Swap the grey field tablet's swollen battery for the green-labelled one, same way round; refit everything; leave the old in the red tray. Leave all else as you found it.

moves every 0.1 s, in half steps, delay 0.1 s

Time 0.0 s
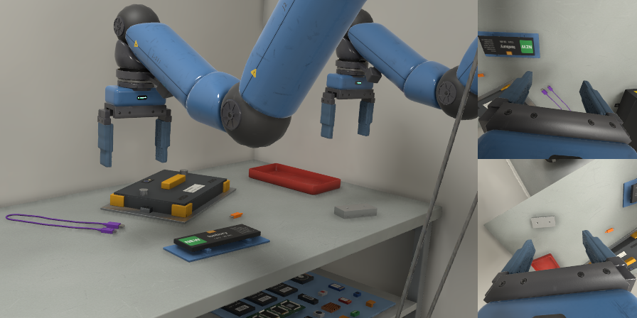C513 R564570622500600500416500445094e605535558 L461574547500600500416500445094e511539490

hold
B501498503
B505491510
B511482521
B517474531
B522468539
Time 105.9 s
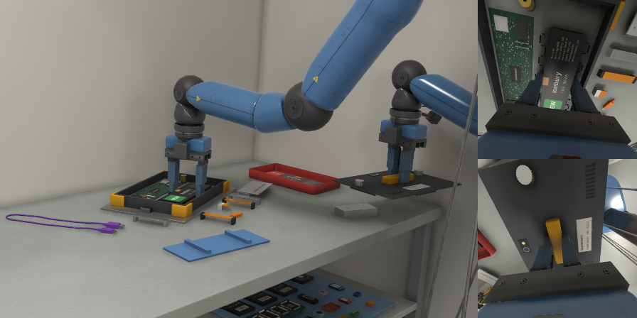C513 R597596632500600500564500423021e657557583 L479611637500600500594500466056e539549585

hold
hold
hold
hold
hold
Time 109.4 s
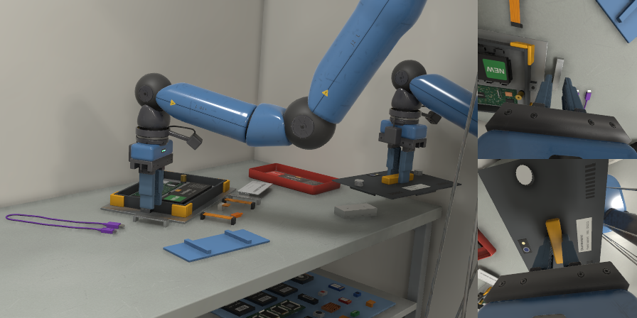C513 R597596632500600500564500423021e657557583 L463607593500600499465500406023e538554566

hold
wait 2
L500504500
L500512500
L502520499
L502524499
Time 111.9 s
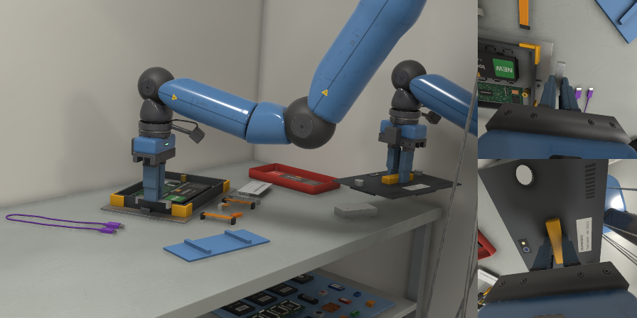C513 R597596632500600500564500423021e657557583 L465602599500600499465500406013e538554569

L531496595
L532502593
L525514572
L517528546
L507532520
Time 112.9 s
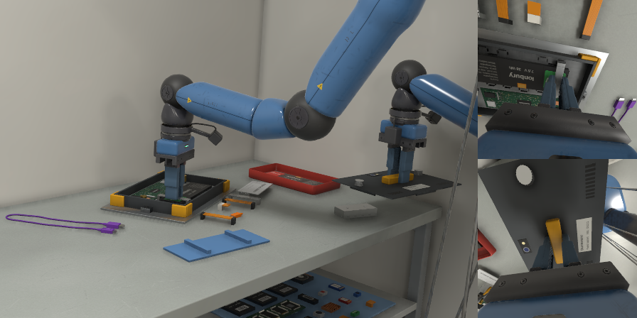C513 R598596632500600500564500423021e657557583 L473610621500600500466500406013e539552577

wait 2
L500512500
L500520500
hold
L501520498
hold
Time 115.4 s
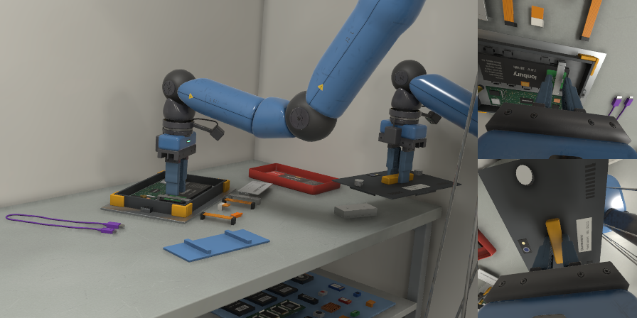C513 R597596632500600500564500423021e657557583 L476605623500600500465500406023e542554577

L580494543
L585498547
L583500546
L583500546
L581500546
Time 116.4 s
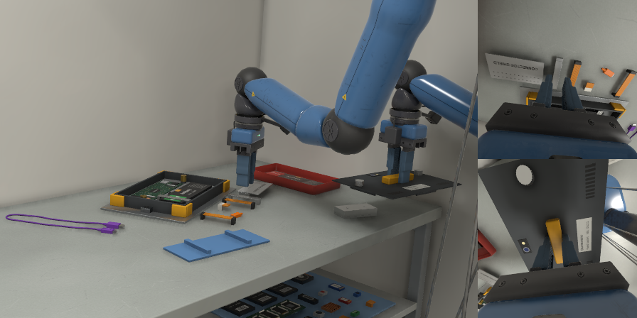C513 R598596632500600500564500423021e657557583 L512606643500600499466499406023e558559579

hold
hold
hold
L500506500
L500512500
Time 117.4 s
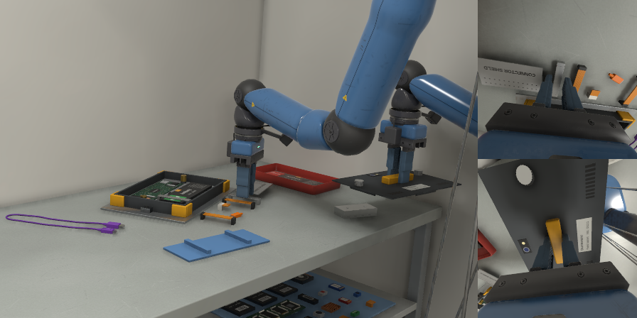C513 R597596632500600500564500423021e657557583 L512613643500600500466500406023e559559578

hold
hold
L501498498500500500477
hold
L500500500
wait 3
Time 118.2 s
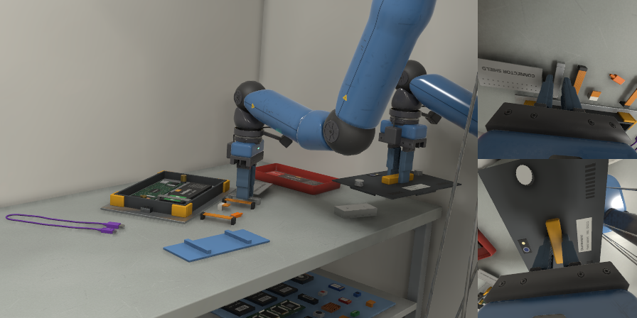C513 R597596632500600500564500423021e657557583 L512613643500600500466500406013e559559578

hold
hold
L501488498
L500472500
L491452504
L477440509
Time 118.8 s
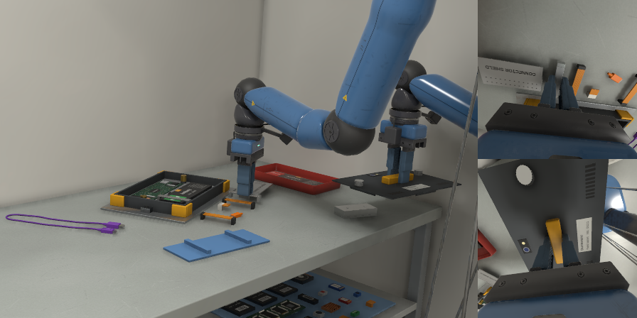C513 R597596632500600500564500423021e657557583 L512609643500600500465500406013e558558579

L446456517
L418482528
L405496533
L407502532
L428514525
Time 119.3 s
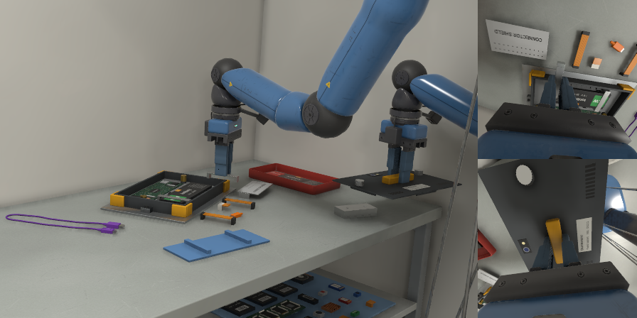C513 R597596632500600500564500423021e657557583 L493602650501600499466499406013e543548591

L452526517
L478530507
L496528501
L500522500
L500516500
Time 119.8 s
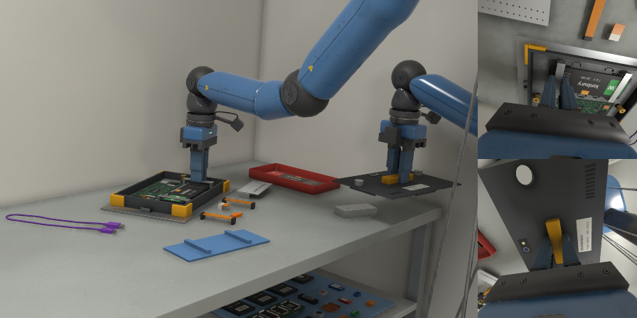C513 R597596632500600500564500423021e657557583 L484609653500600499466499406013e538544594

hold
hold
hold
L501514498
L501520498
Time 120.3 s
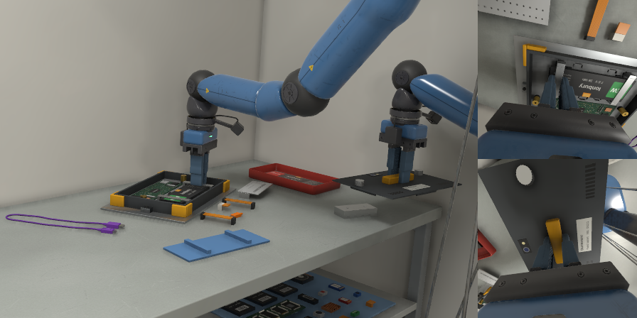C513 R598596632500600500564500423021e657557583 L484610653500600500466500406013e538544595

hold
L501522498
hold
hold
L501514498
L501508498
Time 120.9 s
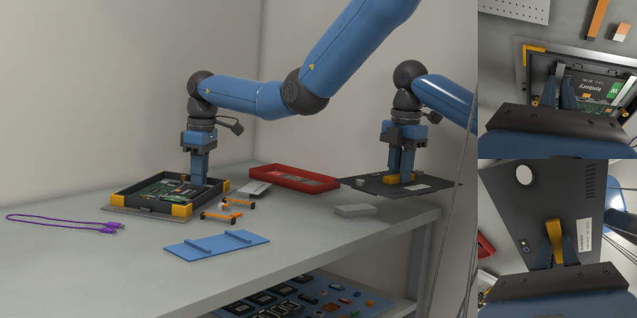C513 R598596632500600500564500423021e657557583 L484610653500600500466500406013e538544595

L500504500
L500502500500500500510
hold
L500500500
hold
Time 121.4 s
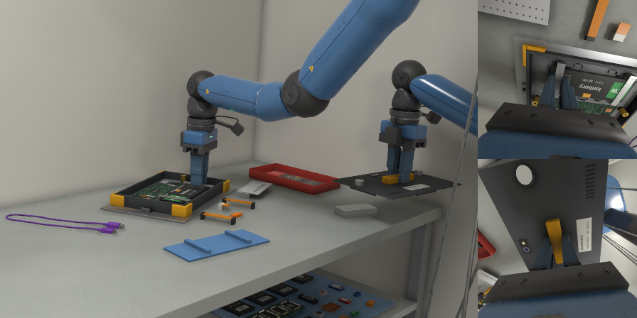C513 R597596632500600500564500423021e657557583 L484610653500600500466500406023e538544594

hold
hold
hold
hold
L501490498
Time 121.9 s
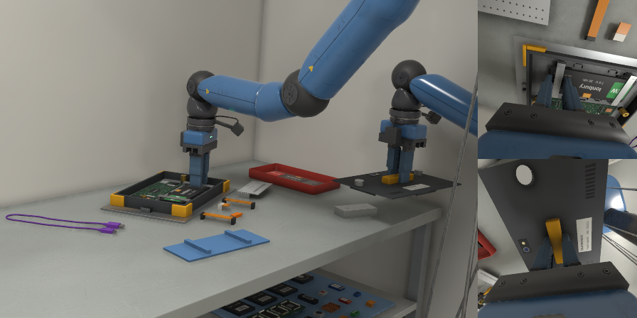C513 R597596632500600500564500423021e657557583 L484610653500600500466500406023e538544594

L503480497
L516474488
L534472474
L552482458
L567494447
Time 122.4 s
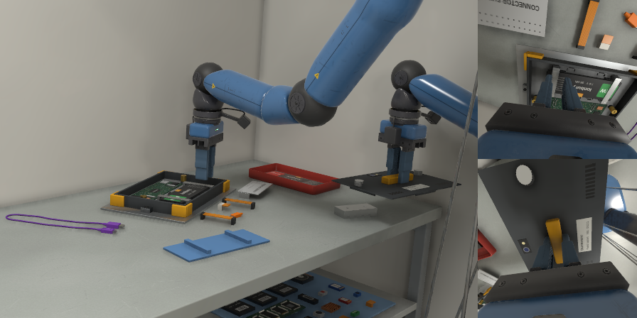C513 R597596632500600500564500423021e657557583 L489604649499600500466500406023e542548591

L573500442
L570502444
L560506453
L546510465
L526514480
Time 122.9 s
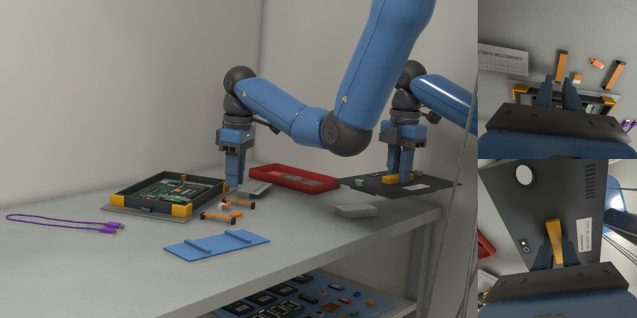C513 R597596632500600500564500423021e657557583 L508605634499600500466500406023e559560574

L508516492
hold
L500502500
hold
hold
L500506500
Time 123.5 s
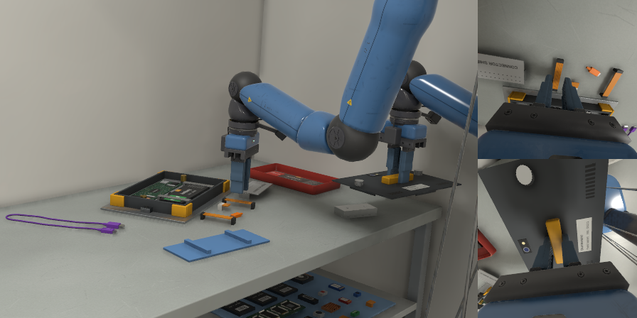C513 R597596632500600500564500423021e657557583 L509607633500600500466500406023e560560573

L500514500
L502520501
L502524501
L500520500
L501514498
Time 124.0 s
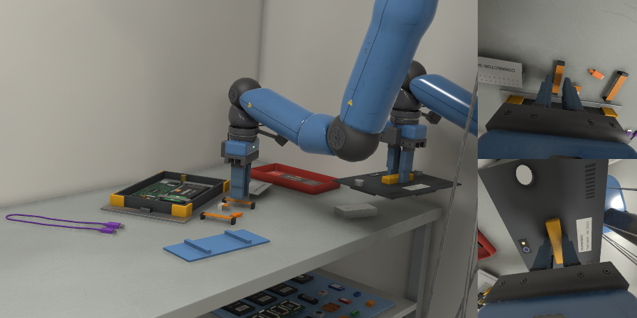C513 R597596632500600500564500423021e657557583 L509612634500600500466500406023e560561573

hold
hold
L500498500500500500477
L500500500
hold
hold
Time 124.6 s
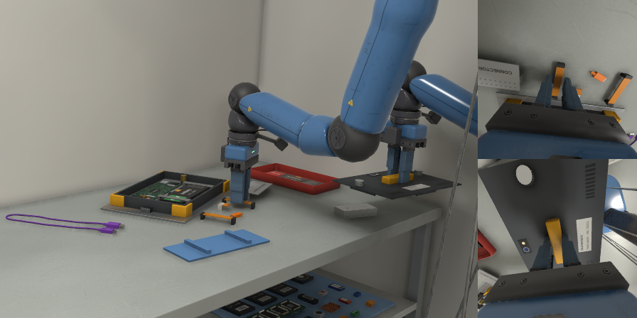C513 R597596632500600500564500423021e657557583 L509613633500600500466500406023e560561572

hold
hold
hold
hold
L500488500
L498472499
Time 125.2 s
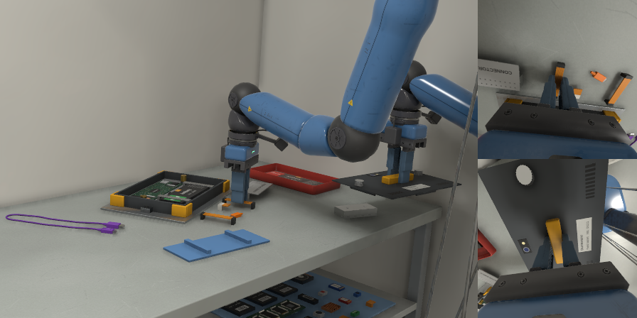C513 R597596632500600500564500423021e657557583 L509612633500600500466500406013e560561573

L491452504
L477440510
L447456521
L421484533
L407496540
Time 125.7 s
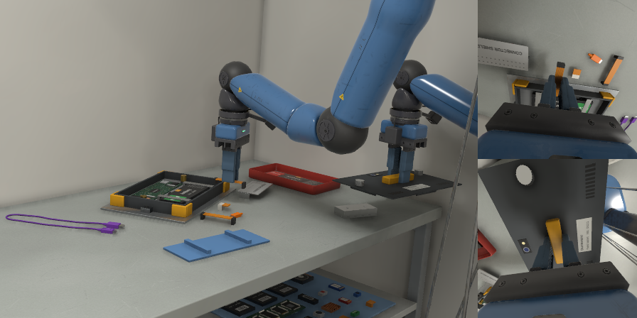C513 R598596632500600500564500423021e657557583 L498602638500600500466500406013e551556580

L409500539
L428514529
L454526519
L478530507
L494528500
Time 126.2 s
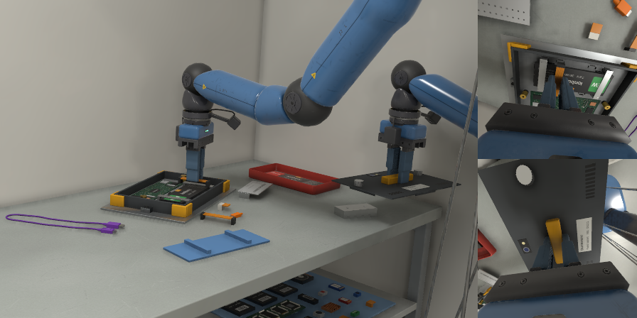C513 R597596632500600500564500423021e657557583 L481607645500600499466500406013e539547590

L500522500
L502516501
hold
hold
hold
L500512500
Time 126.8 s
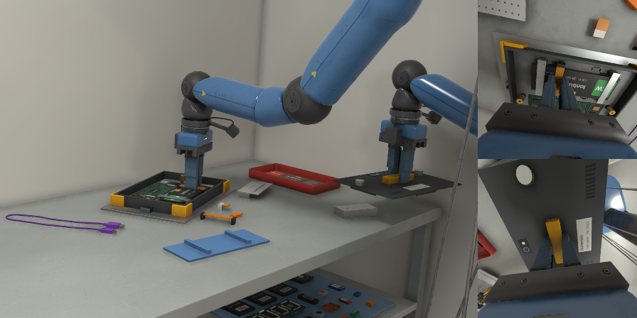C513 R598596632500600500564500423021e657557583 L482610645500600500466500406013e539547590

L500520500
hold
hold
hold
L500526500
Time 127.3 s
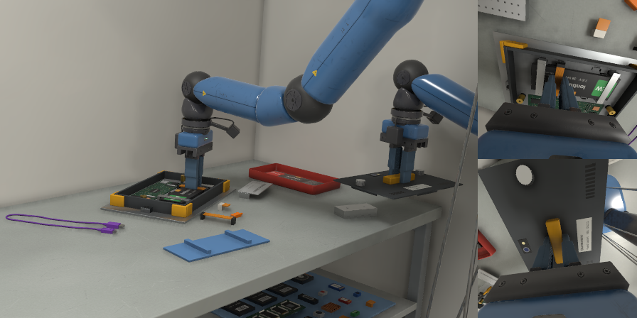C513 R598596632500600500564500423021e657557583 L482610645499600500466500406013e539547590

L500530500
L500532500
hold
hold
L500524500
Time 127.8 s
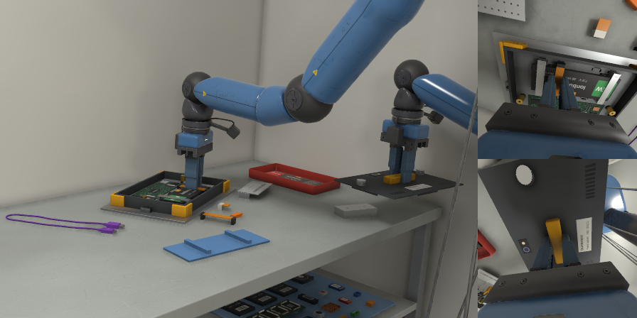C513 R598595632500600500564501423021e657557583 L482610645499600500466500406013e538547590

L500518500
L500512500
L500508500
L500504500
L500502500499500498510
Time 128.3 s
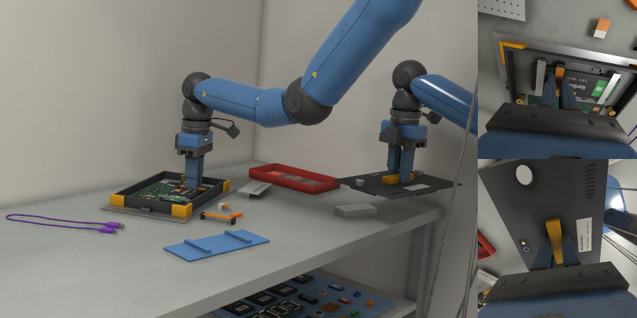C513 R598596632500600500564500423021e657557583 L482610645499600500466500406013e539547589

L500500500
hold
hold
hold
hold
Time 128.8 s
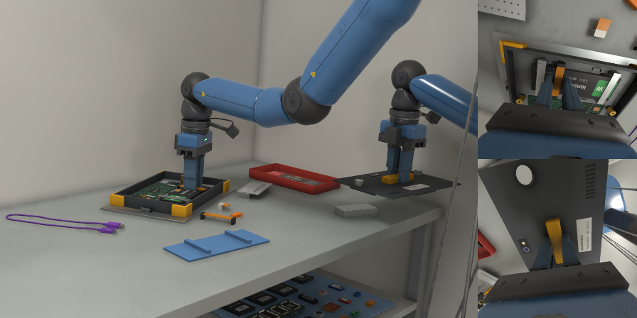C513 R597596632500600500564500423021e657557583 L482610645500600499466499406023e539547590

hold
hold
hold
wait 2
L501488498
L503478495
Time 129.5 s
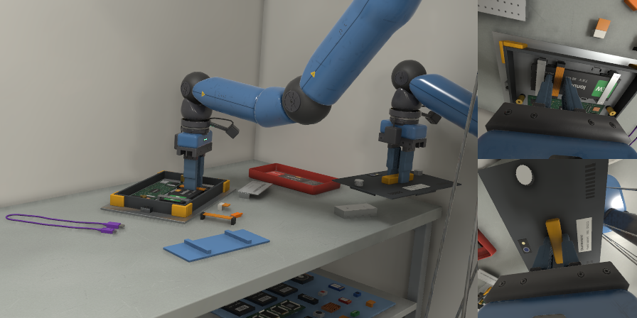C513 R597596632500600500564500423021e657557583 L482609645500600499466499406023e539547590

L510472478
L518472455
L526482430
L532494415
L536500410
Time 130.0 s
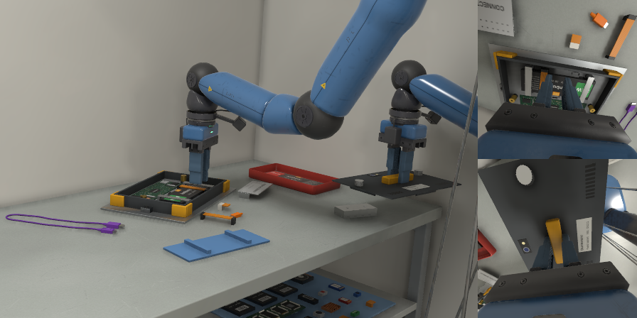C513 R597596632500600500564500423021e657557583 L487604631500600500466500406023e547555579

L538502409
L538502411
L535502414
L530504425
L524510440
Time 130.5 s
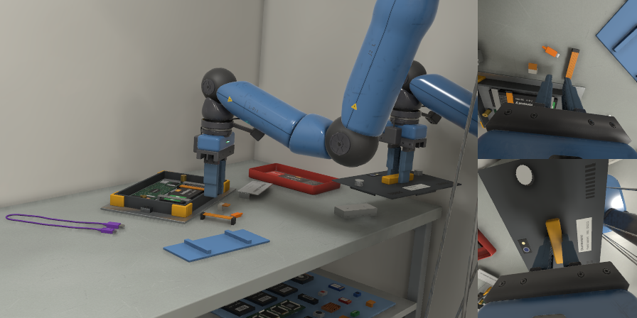C513 R597596632500600500564500423021e657557583 L496604608500600500466500406023e561562564

L513514464
L505514487
L501510498
hold
hold
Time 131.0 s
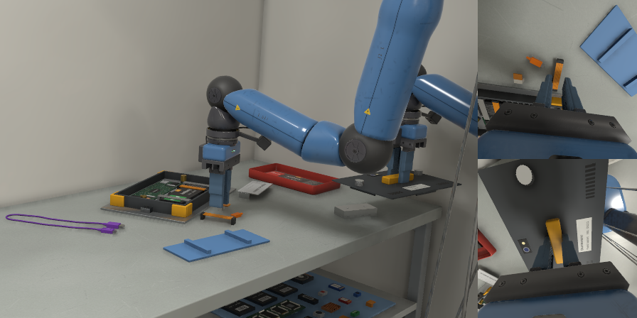C513 R597596632500600500564500423021e657557583 L498607603500600499466499406023e564563561

hold
hold
L500506500
L499514502
L500520500
L500524500
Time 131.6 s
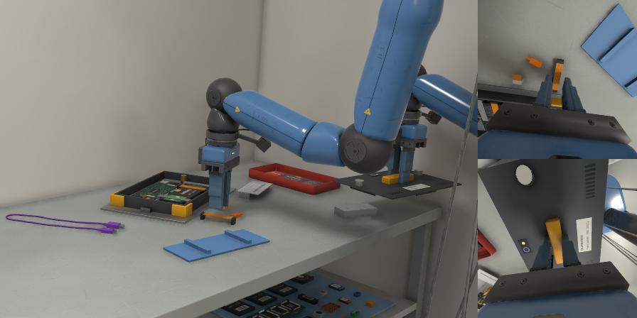C513 R597596632500600500564500423021e657557583 L498609603500600499466499406023e564563561

L500520500
L502512501
hold
L501502498
L501500498500500500477
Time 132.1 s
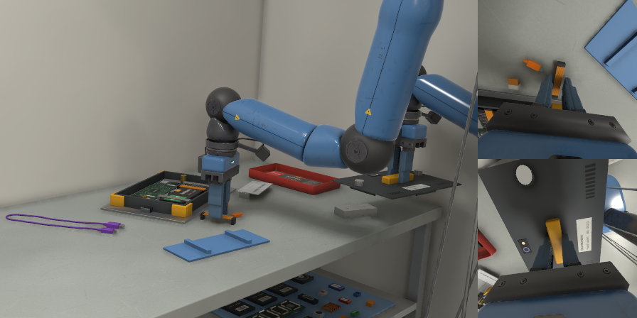C513 R597596632500600500564500423021e657557583 L498613603500600499466499406023e564563560

hold
L500500500
L500500500
hold
hold
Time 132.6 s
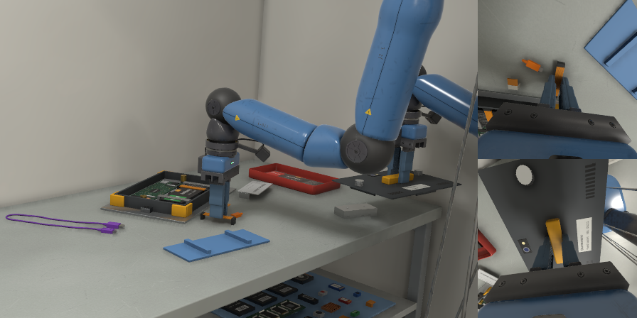C513 R597596632500600500564500423021e657557583 L498613603500600499466499406013e564563560

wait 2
L500486500
L499470502
L491450510
L477440523
L456458549
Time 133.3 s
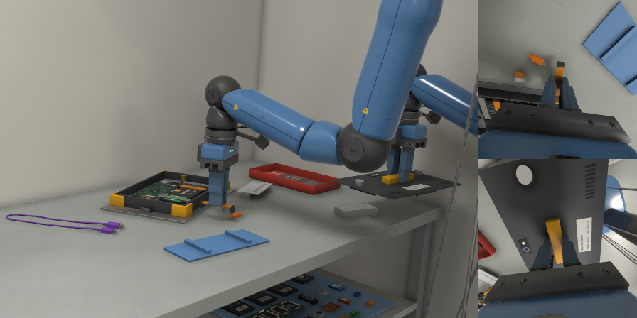C513 R597596632500600500564500423021e657557583 L497605605500600499466499406013e563563561

L438486571
L428498580
L428502578
L442512564
L459522545
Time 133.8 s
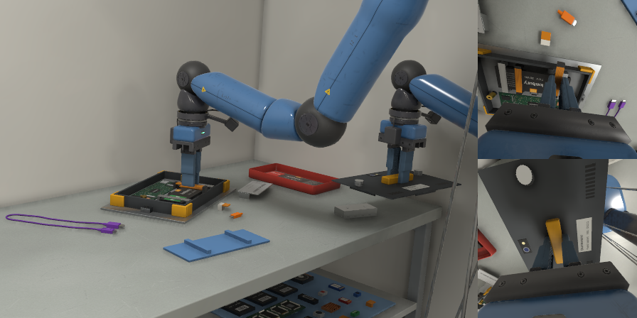C513 R597596632500600500564500423021e657557583 L480602624501600499466499406013e545555576

L479528524
L494530507
L500526500
L501518498
hold
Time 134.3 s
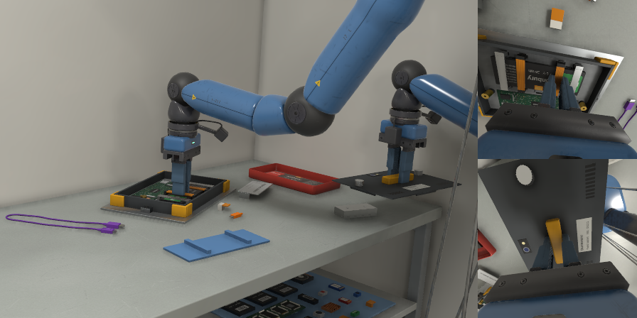C513 R597596632500600500564500423021e657557583 L476610629500600499466499406013e539551581

hold
L500512500
L500518500
L500524500
L501530498
